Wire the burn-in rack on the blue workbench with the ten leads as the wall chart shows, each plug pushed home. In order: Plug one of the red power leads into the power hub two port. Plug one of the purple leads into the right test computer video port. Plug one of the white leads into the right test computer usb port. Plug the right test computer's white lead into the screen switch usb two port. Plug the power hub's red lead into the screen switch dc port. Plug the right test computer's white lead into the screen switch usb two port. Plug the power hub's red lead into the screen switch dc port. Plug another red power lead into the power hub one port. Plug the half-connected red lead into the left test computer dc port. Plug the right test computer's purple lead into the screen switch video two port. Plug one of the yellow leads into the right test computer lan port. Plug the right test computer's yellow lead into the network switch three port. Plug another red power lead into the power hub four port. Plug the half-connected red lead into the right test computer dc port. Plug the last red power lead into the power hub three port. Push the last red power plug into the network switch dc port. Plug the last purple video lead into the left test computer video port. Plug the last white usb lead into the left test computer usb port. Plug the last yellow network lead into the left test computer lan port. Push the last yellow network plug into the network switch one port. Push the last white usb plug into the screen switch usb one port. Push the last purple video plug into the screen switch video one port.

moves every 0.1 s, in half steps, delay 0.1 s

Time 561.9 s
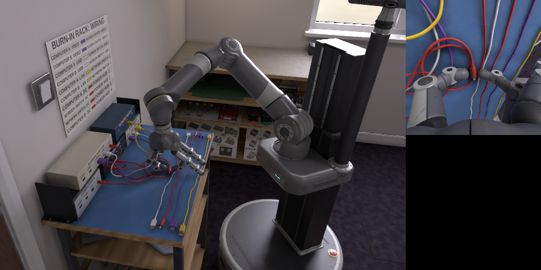C532 R474688489510599499599490492019t500478657i530624657m500520660r470625657e526600566

Rt500504501m500495500
Rm500495500
Rt500499500m500495500
Rm500495500
Rm500495500
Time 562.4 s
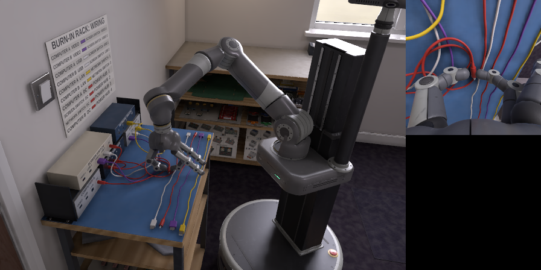C532 R473688489510600499599490492011t500479658i530624657m500513660r470625657e526600566

Rm500495500
Rt500500501m500499500
Rt500504499i500498502m500496497r500498501
Rt500508497i500493506m500491494r500493506
Rt500511495i500493506m500485491r500493506
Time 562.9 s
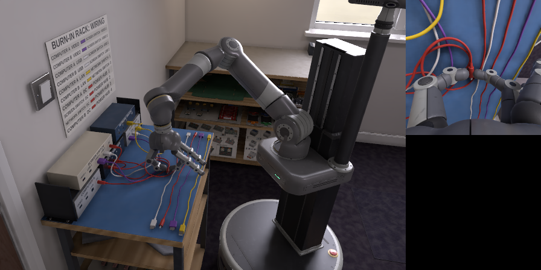C532 R473688489510600499599490492005t500480657i530622659m500508659r470622659e526600566

Rt500511495i500492506m500485491r500492506
Ri500492506r500492506
Rt500512495i500492506r500492506
Ri500492505m500484491r500492505
Ri500492505r500492505
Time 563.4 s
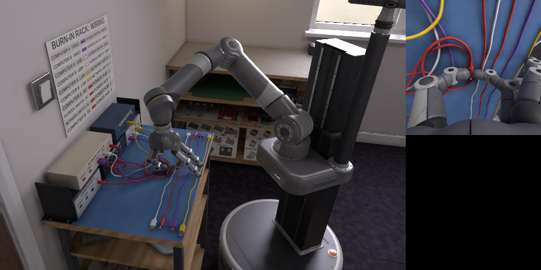C532 R473688489510600499599490492005t500481658i530610668m500508659r470610668e526600566

Rt500512494i500492505r500492505
R502502501i500492505m500483490r500492505
R501490498i500493504r500492504e498502499
R499476496t500513494r500495503
R499464491m500482489r500496502
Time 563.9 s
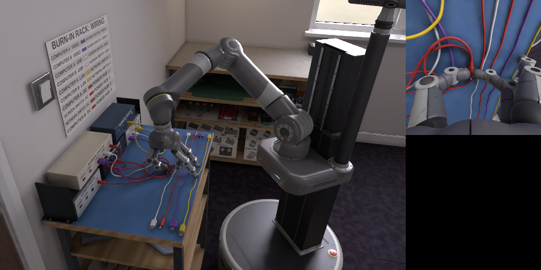C532 R473684488510599499599490492004t500482659i530599675m500509661r470599675e526599566

R499460485
R499464485i500498501
R498472487
R498484493
hold
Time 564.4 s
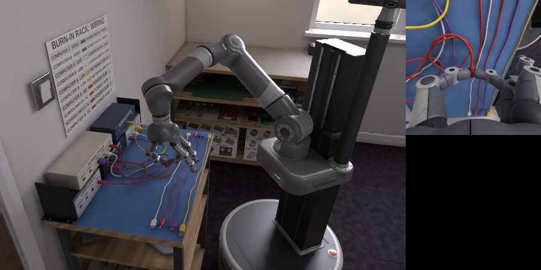C532 R473677485510599499599490492004t500482659i530597676m500509661r470597676e527595563

R500500500
Ri500499500r500498500
hold
hold
Ri500498500r500499500
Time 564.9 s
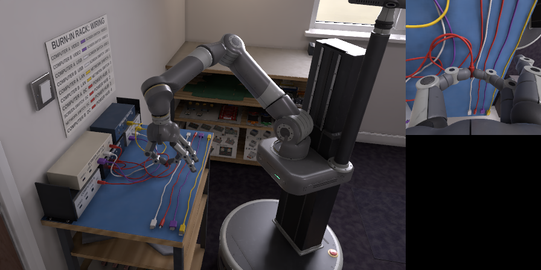C532 R473677485510599499599490492004t500482659i530596676m500509661r470595676e527595562

R501488498
R501466498e506490496
R495458477500502500500
R485466444
R477480417500502500500
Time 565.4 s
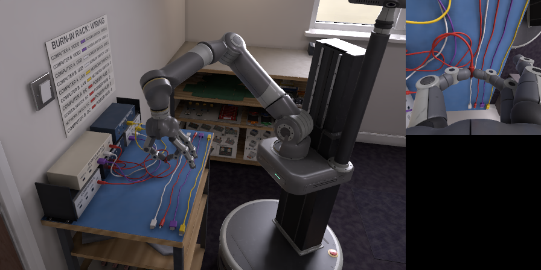C532 R471670479510599499599490491004t500482659i530594676m500509661r470594676e525593557

R476488406500504500500
R475494405e454516422
R475498405500502500500e456522422
R476502408499502502500e463520420
R477504410499504502500e469520422
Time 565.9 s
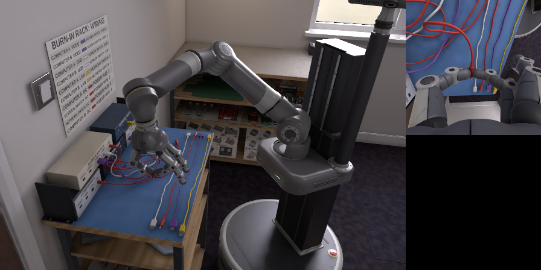C532 R465668453511599499599489488004t500482659i530594676m500509661r470594676e514597535

R478504413e473524422
R477508417499502502500e477526423
R479510417499502502500e482528422
R478512419499502502500e486528422
R479516424499502502500e488532422
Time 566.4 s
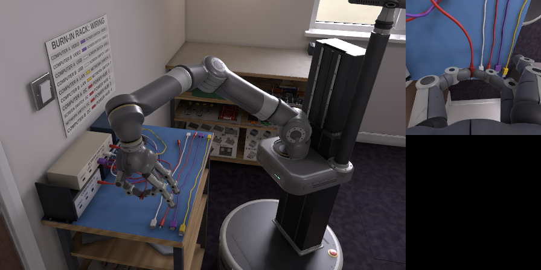C532 R459670430511599499598489486004t500482659i530594676m500509661r470594676e507605511

R480522426499502502500
R483534436
R488548454499502502500
R491558470
R494558475
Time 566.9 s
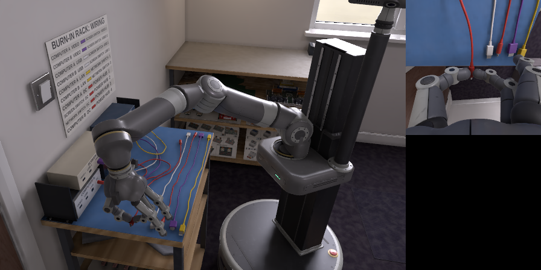C532 R455681414511599499598489484004t500482659i530594676m500509661r470594676e505615495

R496548475
R496532473
R496514480
R497506489
hold
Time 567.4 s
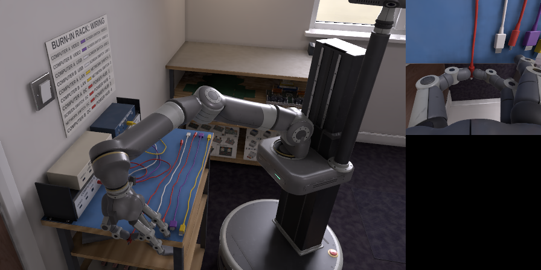C532 R454688409511599499598489484004t500482659i530596675m500509661r470594676e505620489

hold
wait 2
Rt500506496i500499501m500490494
Rt500499500i500500501m500499500
Rt500498500i500499500m500501500
Rt500497500i500499500m500503500
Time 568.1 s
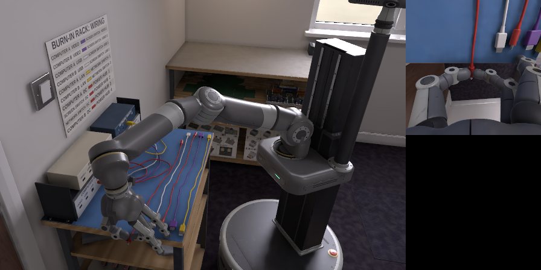C532 R454688409511599499598489484004t500481659i530597675m500509661r470594676e505620489

Rt500496500i500500499m500505500
Rt500493500i500506497m500511500r500509496
Rt500495499i500515492m500509499r500519490
Rt500498499i500525484
R500500500499500502500t500502499i500519487r500516489
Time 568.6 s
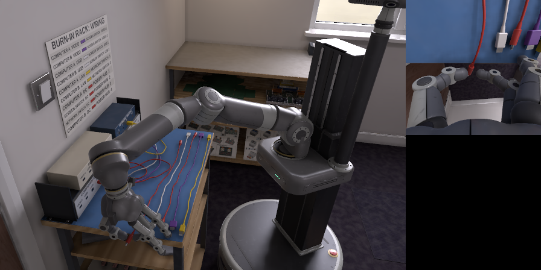C532 R454689409511599499598489484021t500475658i530607669m500519661r470607670e505620489

Rt500503500i500512491r500513490
R500490500r500511492
R500472500e503496499
R500456500501500504500i500501499r500503498
R499450497501500509500
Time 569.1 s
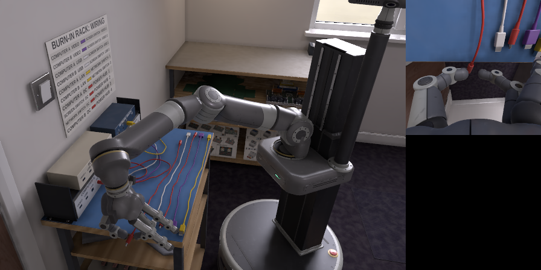C532 R454685408510600499598490484019t500478658i530624657m500520660r470624657e505618489

R499450496502500513500
R499460496502500513500
R499476497501500509500
R500490500
hold
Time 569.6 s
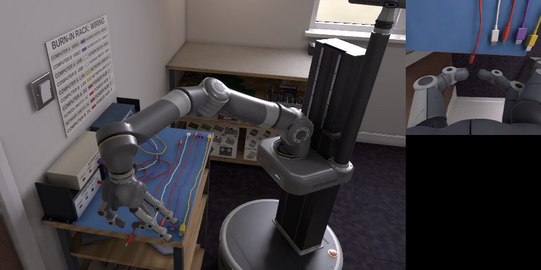C532 R453675408500600500599500484019t500478658i530624657m500520660r470624657e508612490

hold
R500500500
Rt500498503m500502503
Rt500484514m500517513
Rt500461521m500543520
Rt500444516m500557515
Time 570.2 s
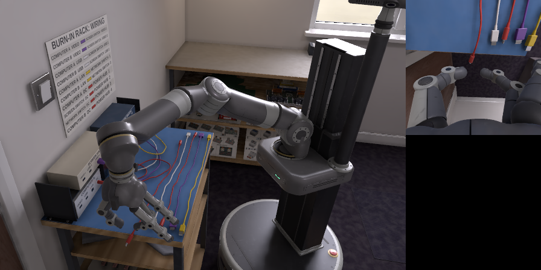C532 R453675408500600500599500484053t500463672i530624657m500539675r470624657e508612490

Rt500449506m500550504
Rt500463497m500530497
hold
hold
hold
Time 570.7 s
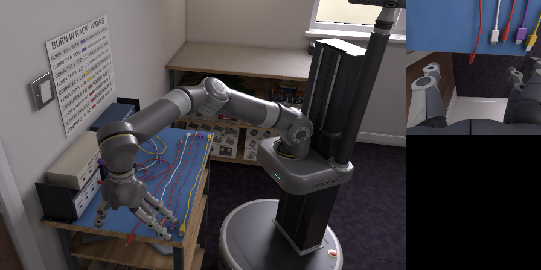C532 R453675408500600500599500484153t500409677i530624657m500590678r470624657e508612490

R499500502497500501500t500506499m500492500
R499502502496500501500t500511500m500488500
R499502504492502499500t500510499m500489499
R499504504490502499500t500509499m500490499
R500504506489502501500t500507499m500489499
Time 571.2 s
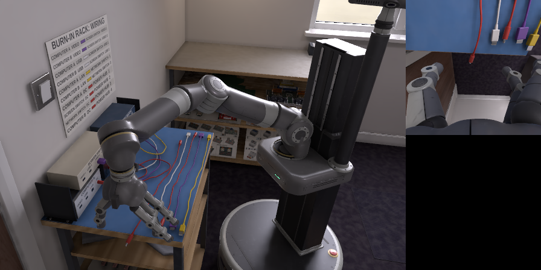C532 R453675408500600495599499483132t500421676i530624657m500575678r470624657e507611495

R501504504489502501500t500507500m500488500
R501504504487502500500t500507500m500487500
R498506506485502499500t500507500m500487501
R499506508483502501500t500508499m500487500
R500506506481502500500t500508500m500488500e485514558
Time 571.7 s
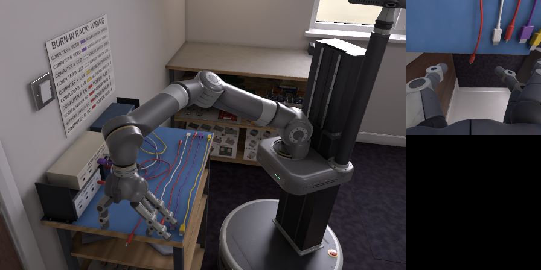C532 R453677409499598482598498481102t500431676i530624657m500556678r470624657e504612507

R500506506481502500500t500509500m500488500
R498508506483504501500t500509500m500488500
R500506506483504501500t500510500m500488500
R500506506481502500500t500510500m500488500
R499506508481502500500t500510500m500488500
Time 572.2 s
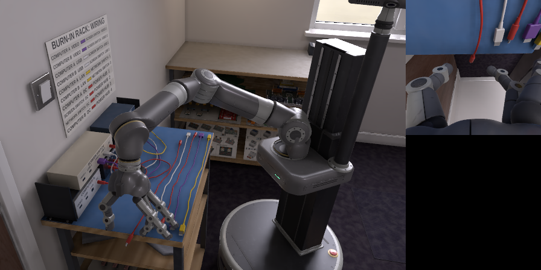C532 R453678410497594466598495479072t500444676i530624657m500538678r470624657e501616521

R500506506483502501500t500510500m500488500
R500506506485502501500t500512500m500488500
R500506506485504501500t500512500m500495500
R501506504485504501500t500512500m500495500e495528540
R501506504487502500500t500512500m500497500
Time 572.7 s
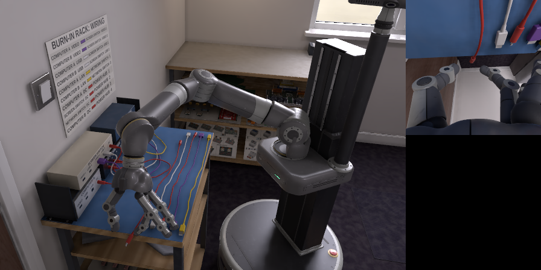C532 R453680412495588453597493477042t500459676i530624657m500525678r470624657e500622533

R501506504489502501500t500513500m500497500
R501504504489502501500t500513500
R499502504491502501500t500504499i500500501m500493498
R499502504494500500500t500512496i500495504m500479492r500497502
R501502503494500500500t500503499i500500501m500498499r500500499
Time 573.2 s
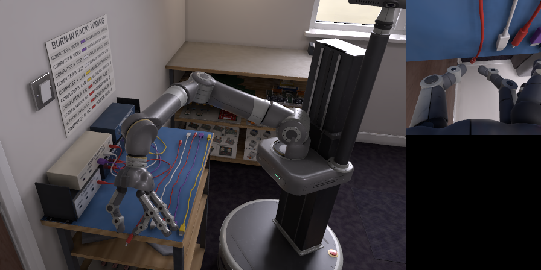C532 R453681413493583445597492476011t500476674i530622659m500510674r470622659e500626539

Rt500511497i500497503m500491496r500497502
Rt500499502i500503498m500512505r500503498
R500500500498500499500m500510504
hold
Rm500504501
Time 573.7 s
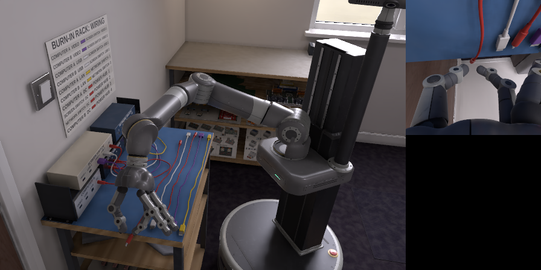C532 R453681413493582443597491476021t500477676i530625657m500521678r470625657e500627541

hold
hold
R501514498504498499500
R499526496507494498500
R497530495508492496500
R499526496508492496500
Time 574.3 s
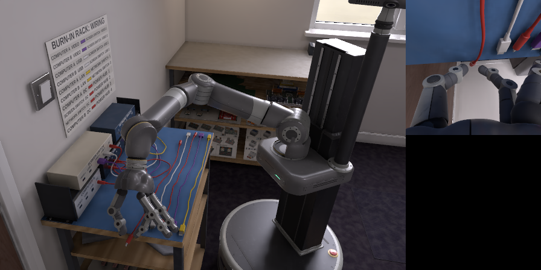C532 R453685412496584446597491478022t500476676i530625657m500521678r470625657e499628538

R501516498
hold
R501506504
hold
hold
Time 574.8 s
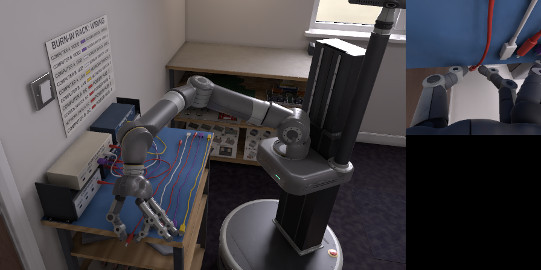C532 R453687411498585448598491481022t500476676i530625657m500521678r470625657e498628536

Rt500504500m500495500
Rt500505500m500494500
Rt500505500m500494500
Rt500505500m500494500
Rt500506500m500494500
Rt500506500m500494500
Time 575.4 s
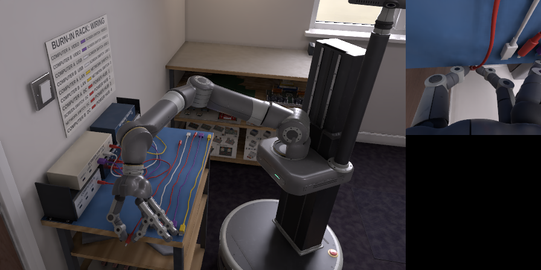C532 R452687411498585448598491481011t500480677i530625657m500513679r470625657e498628536

Rt500502499m500498499
Rt500515493i500498502m500479489r500498502
Rt500528485i500495505m500461475r500495505
Rt500538478i500491507m500450463r500491507
Rt500536479i500492507m500452464r500491507
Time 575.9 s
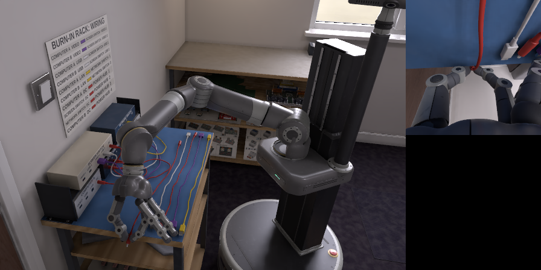C532 R452687411498585448598491481003t500483675i530619662m500509677r470619662e498629535

Ri500492506r500492506
Ri500492506r500492505
Rr500492505
Ri500492506r500492505
Ri500507494r500509494
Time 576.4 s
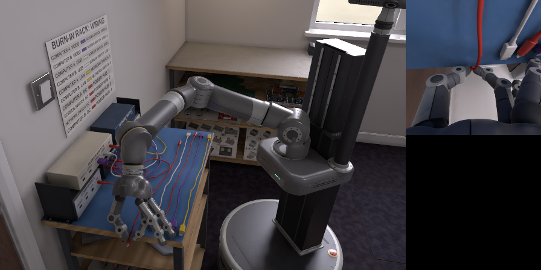C532 R453687411499585448598490481003t500483675i530616664m500509677r470607670e498629535

Ri500515486r500519486
Ri500518483r500518486
Ri500511489
Ri500499501
Ri500494506r500503497
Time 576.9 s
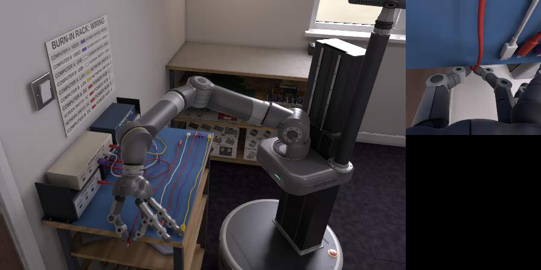C532 R453687411499585448598490481003t500483675i530631650m500509677r470623658e498629535

Ri500494506
hold
hold
hold
R501502498
R498500493
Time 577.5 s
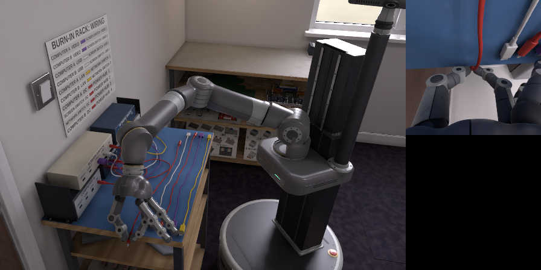C532 R452687411499586448598490481003t500483675i530626656m500509677r470623658e498629535

R498500493
hold
hold
Rt500527486m500462475r500502498
Rt500510496m500486493r500501499
Rt500499500m500501500r500501500
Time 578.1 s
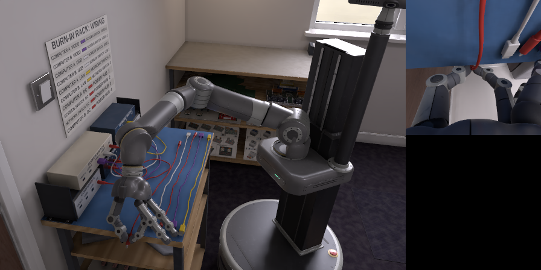C532 R452687410498586448598490481004t500483675i530626656m500510677r470623659e498629534

Rt500498500m500501500r500501499
Rt500497500m500502500r500501499
Rt500496500m500503500r500500501
Rt500493500m500509500r500501500
Rt500495500
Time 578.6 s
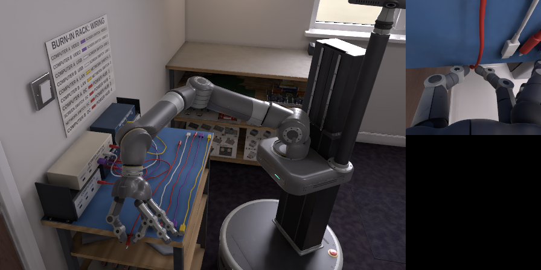C532 R452687410498586448598490481017t500477676i530626656m500517677r470623658e498629534

Rt500499500i500499501r500501499
hold
Rt500501500
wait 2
R500486500509502499500
R498472499517504499500
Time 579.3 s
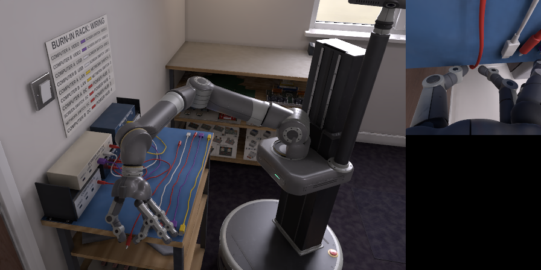C532 R452687410499586449597490480022t500476676i530625657m500521678r470625657e498627533

R496470499519504500500e506464456
R496476501515502499500
R498486499509502499500
hold
hold
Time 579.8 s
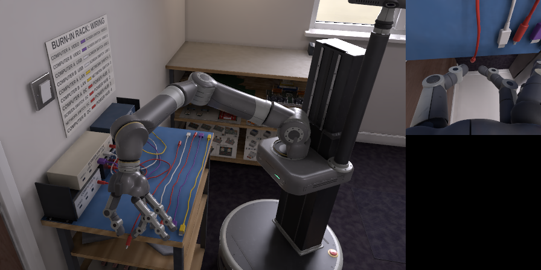C532 R452681410498592460597492477022t500476676i530625657m500521678r470625657e500620525

hold
R500498500
hold
hold
hold
R500508500502494501500
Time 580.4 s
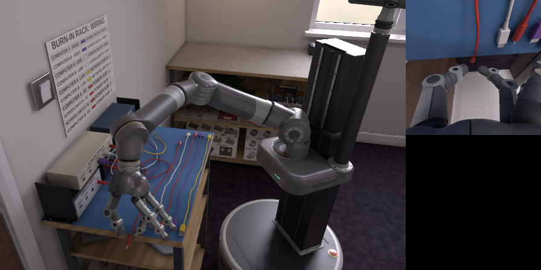C532 R452681410498592460597492476022t500476676i530625657m500521678r470625657e500620525

R500516500506488500500
R500518500506486500500
R500518500506486500500
R499518502508486501500
R501518498508486501500
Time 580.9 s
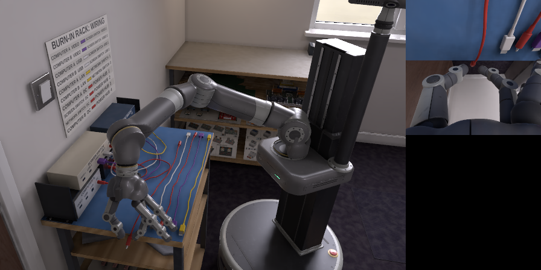C532 R452685411502594465599493487022t500476676i530625657m500521678r470625657e499622520

R500516500506486500500
R500514500506488502500
R500510500504494501500
hold
Rm500501501
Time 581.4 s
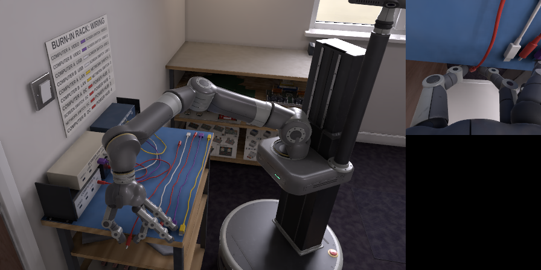C532 R452689410506595470600493496022t500476676i530626655m500521678r470625657e499622516

Ri500498502
hold
Ri500497503
hold
Ri500498502
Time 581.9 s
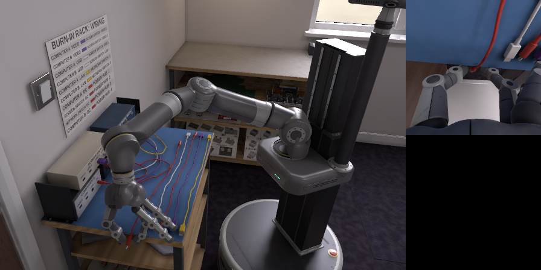C532 R452689410506595470600493496022t500476676i530626656m500522678r470625657e499622516

Rt500503500m500495500
Rt500504500i500499501
Rm500494500
Rt500504500m500494499
Rt500504500m500494499
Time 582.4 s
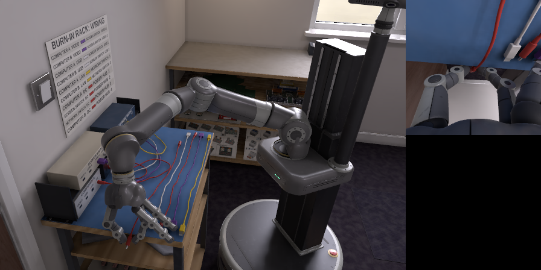C532 R452689410506595470600493496012t500480675i530626656m500516678r470625657e499622515

Rt500504501m500494500
Rt500505498m500491496
Rt500519491i500495504m500471484r500495504
Rt500531482i500492507m500455469r500493506
Rt500535479m500452465r500493506
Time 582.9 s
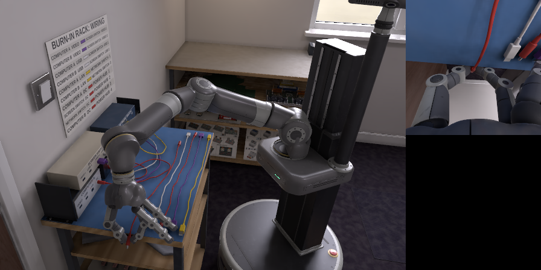C532 R452689410506595470600492496005t500484675i530625657m500511677r470620661e499622515

Rm500451465r500492506
Ri500493506r500492506
Ri500493506r500492506
Rr500492505
Rr500492505
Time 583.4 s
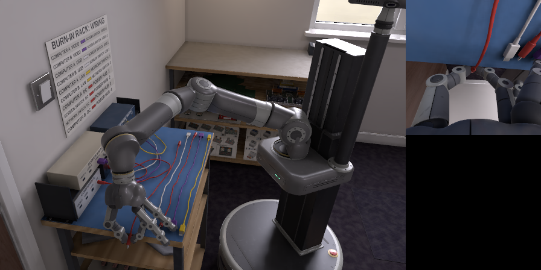C532 R452688410506595470600492496005t500484675i530624658m500512677r470609669e499622515

Ri500501499r500510493
Ri500503498r500519486
Ri500503497
Rr500510491
Ri500499501
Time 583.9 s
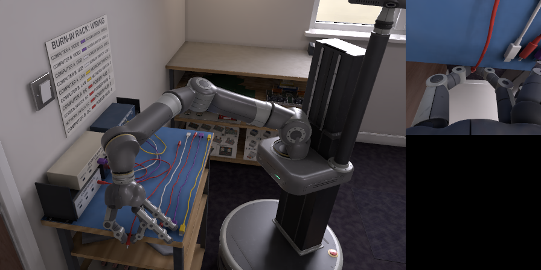C532 R452689410506595470600493496005t500484674i530627655m500512677r470625657e499622516

Ri500497503
Ri500498502
hold
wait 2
R501478503499498504500
R501452504496498505500
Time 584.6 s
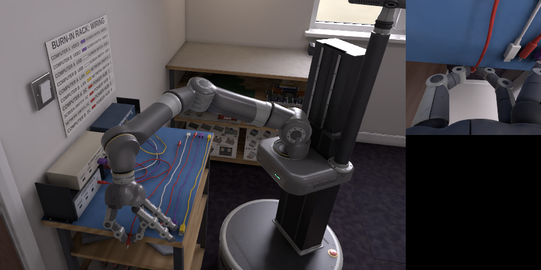C532 R452688410506595470600493496005t500484674i530626655m500512677r470627655e499621516

R502428507494500504500e510472516
R501416509495500503500e513468513
R501408515495500503500e516462514
R503404524493500502500e519460525
R504406544491508501500e522456547
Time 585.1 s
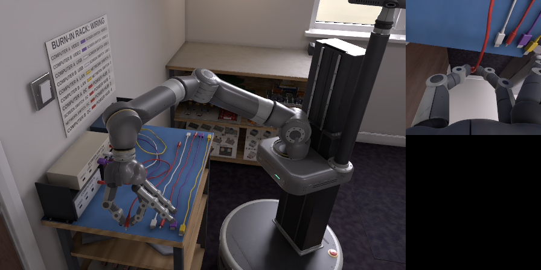C532 R452667413503594466600496497004t500484674i530625657m500512677r470627655e503612521

R506418563492520499500e526458568
R509450581494536500500e532466595
R509482594494552500500e541470613
R512496599494560500500e551470612
R513500599494560500500e560470600
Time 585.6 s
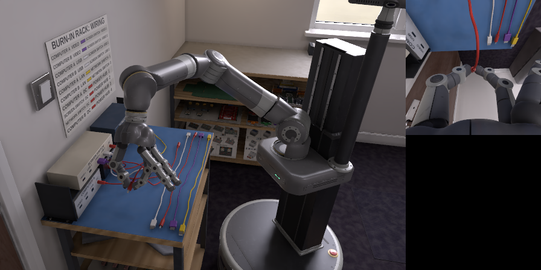C532 R454652434489591461593496464004t500484674i530625657m500512677r470627655e514602548

R512502597496560501500e567466585
R512500599496560501500e571464572
R512500597497560503500e575462561
R511500594497560503500e575462548
R511500594497560503500e577460536
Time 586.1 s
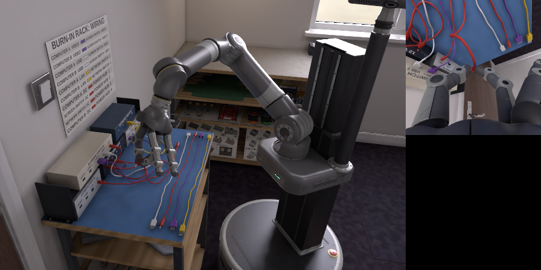C532 R457652461465589470558495419004t500484674i530625657m500512677r470627655e534592568

R510500596497560503500e576460525
R511504594498560506500e575462516
R510510590498556512500e572466511
R509526575498542527500e571474515
R508540559498524537500e565480515
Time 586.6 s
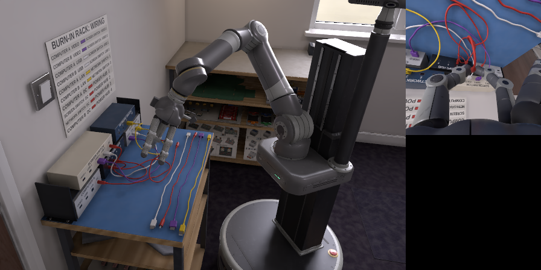C532 R459654487446583491508494400004t500484674i530625657m500512677r470627655e555583574

R501550540499512540500
R494556530501504536500e528476484
R487558519500500525500e506482477
R480554515500498513500
R471550511
